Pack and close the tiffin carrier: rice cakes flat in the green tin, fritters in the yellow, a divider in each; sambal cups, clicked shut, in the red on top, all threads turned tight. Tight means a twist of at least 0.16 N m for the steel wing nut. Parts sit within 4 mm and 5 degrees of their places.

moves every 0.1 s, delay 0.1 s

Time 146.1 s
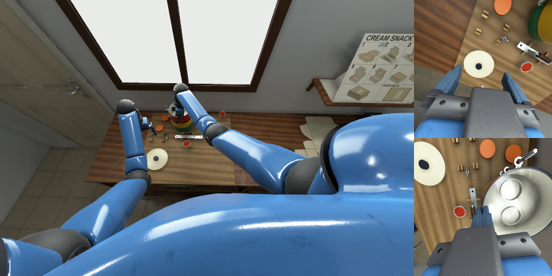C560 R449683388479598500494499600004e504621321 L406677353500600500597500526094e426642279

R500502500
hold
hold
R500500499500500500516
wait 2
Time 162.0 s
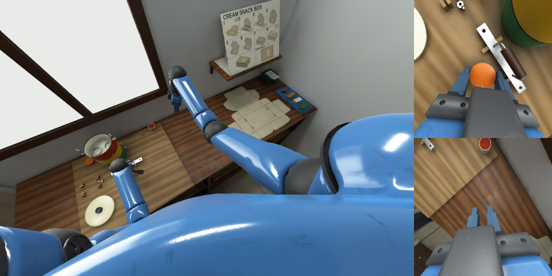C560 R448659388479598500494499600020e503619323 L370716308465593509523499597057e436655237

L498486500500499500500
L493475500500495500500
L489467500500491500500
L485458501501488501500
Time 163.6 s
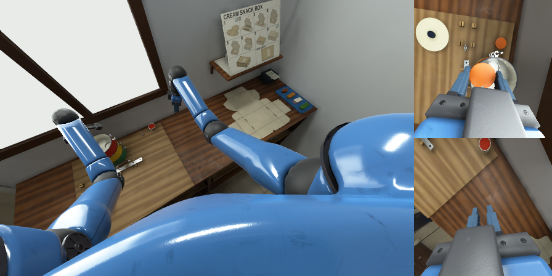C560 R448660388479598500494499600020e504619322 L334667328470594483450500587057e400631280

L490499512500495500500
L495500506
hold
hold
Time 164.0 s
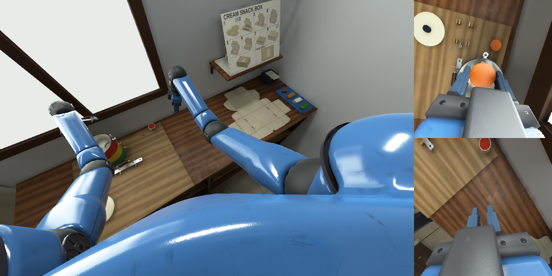C560 R448659388479598500494499600020e503619322 L330667333472594481444501583057e396627284

hold
L500505500
L500510501500500501500
L500515501500500502500
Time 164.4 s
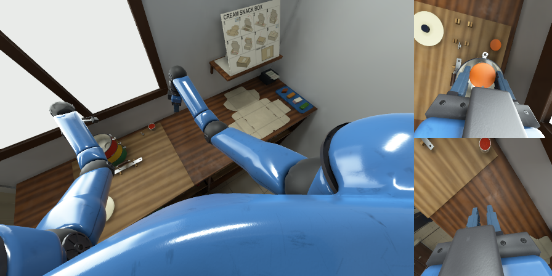C560 R448659388479598500494499600020e503619322 L329669334472594481445500583057e396627284

L500518501
L501520500
L501519500
L501515500
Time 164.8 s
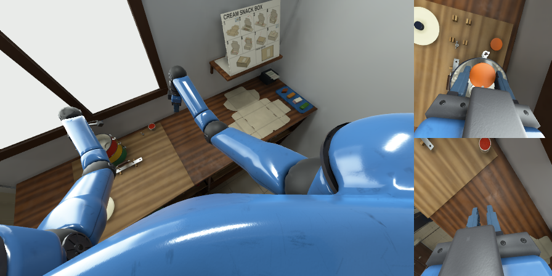C560 R448659388479598500494499600020e503619322 L330678334470593481444500583057e398628283

L500511500
L500506500
hold
hold
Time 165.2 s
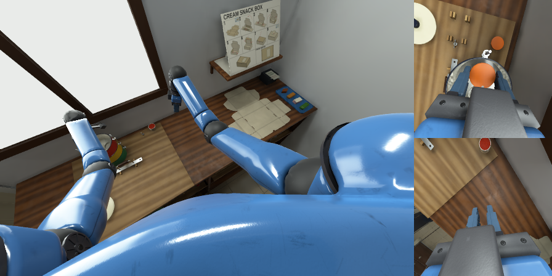C560 R448659388479598500494499600020e503619322 L330681334470593481445499583057e398628283

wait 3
L500499499
hold
hold
L501499500
hold
hold
L500500500
L500502500500500501500
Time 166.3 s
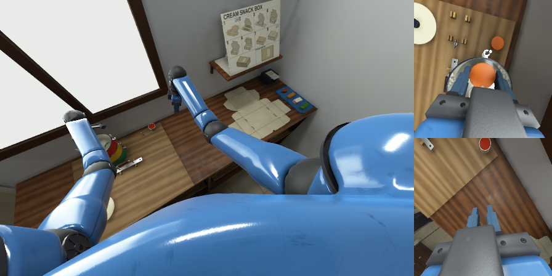C560 R448659388479598500494499600020e503619322 L330681334470593481445499583057e398628283

L500504500
L501505500
L501505500
L501505500
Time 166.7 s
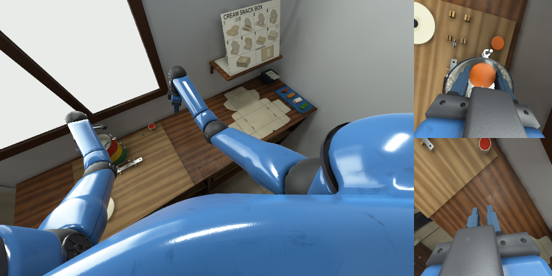C560 R448659388479598500494499600020e503619322 L330683334469593481445499583057e398629283

L500505500
L500504500
L500502500
hold
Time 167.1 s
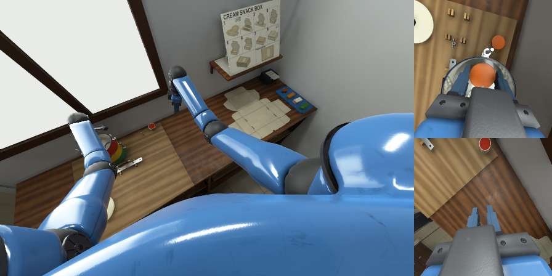C560 R448659388479598500494499600020e503619322 L330685334469593481445499583057e398628283

hold
L501499499500500500510
L500499499500500500507
hold
L500499500
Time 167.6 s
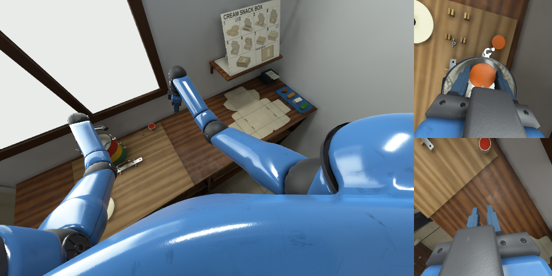C560 R448659388479598500494499600020e503619322 L330685334469593481445499583057e398629283

hold
hold
hold
hold
L500492500
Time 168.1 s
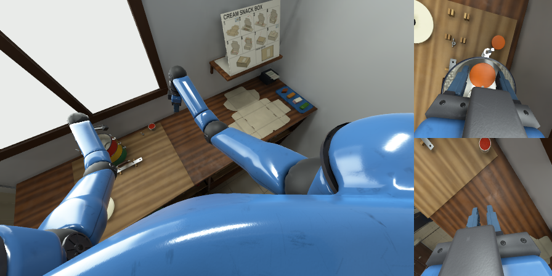C560 R448659388479598500494499600020e503619322 L330685334469593481445499583064e398629283

L500484500
L499479499500502500500
L496478499500506500500
L490479499500513500500
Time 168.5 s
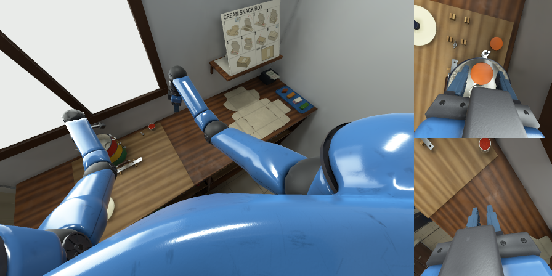C560 R448660388479598500494499600020e503619322 L329678334469593482447499585064e398629283

L484480498500521500509
L479480497500529500500
L475478497500535500500
L474477497499537499500
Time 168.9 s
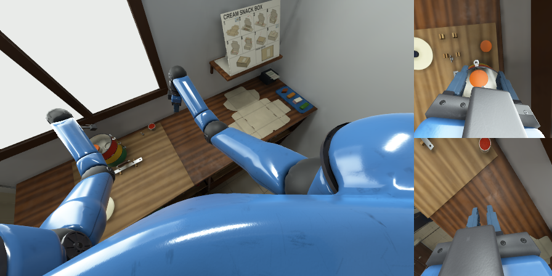C560 R448659388479598500494499600020e503619322 L320668333464593497487499599073e395630279

L474476497499537499500
L475476497500538500500
L476476497500538500500
L477477497499537500500
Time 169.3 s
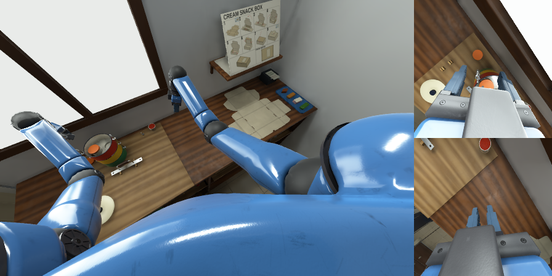C560 R448659388479598500494499600020e503619322 L309658332469594516543500590073e387627275

L478478497500535500500
L481481497500530499500
L485484497500524500500
L490488498500517500500
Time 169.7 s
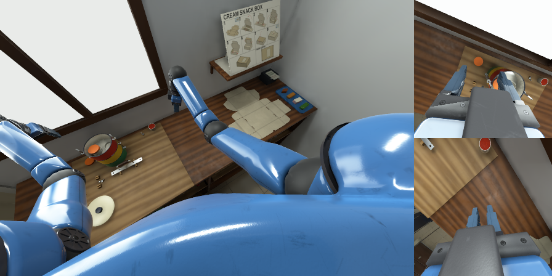C560 R448659388479598500494499600020e503619323 L301649331479594528579500561073e377618273

L494493498500511500500
L497496499500506500500
hold
hold
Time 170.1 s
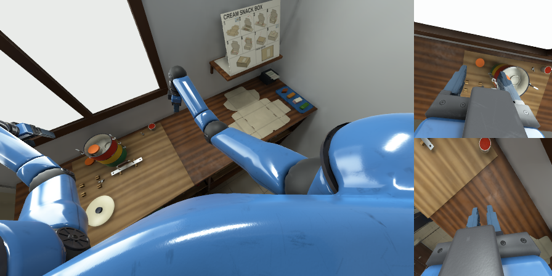C560 R448659388479598500494499600020e503619322 L299647330482594530585499552073e374615273

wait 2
R500500500
R500503500 L500503500
R500509500e500509500 L500509500e500509500
R501515499e500517500 L500515499e500517500
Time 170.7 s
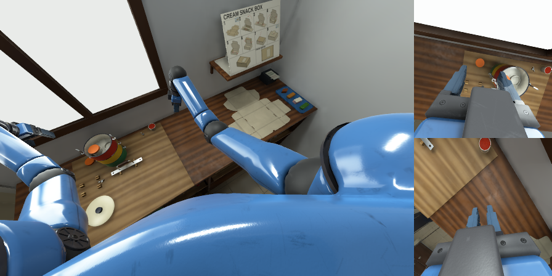C560 R448660388479598500494499600020e503620323 L299648330482594530585499552073e375616273

R500520500e500521500 L500520500e500521500
R500524501e500521500 L500524500e501522500
R500526500e501522499 L500526500e501523500
R500523499e500522499 L500523500e501521500
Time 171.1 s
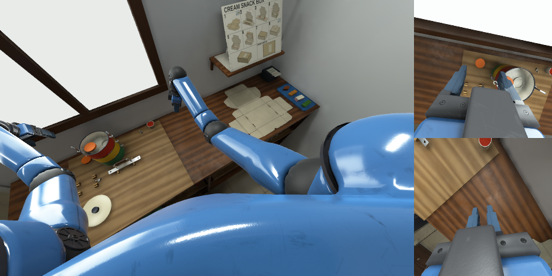C560 R448661388479598500494499600020e503619322 L299649330482594530585499553073e375615273

R500520499e500521500 L501519500e500520500
R501519499e500520500 L501518499e500520500
R501518500e500519500 L500518499e500519500
R500519500e500519500 L500519500e500519500
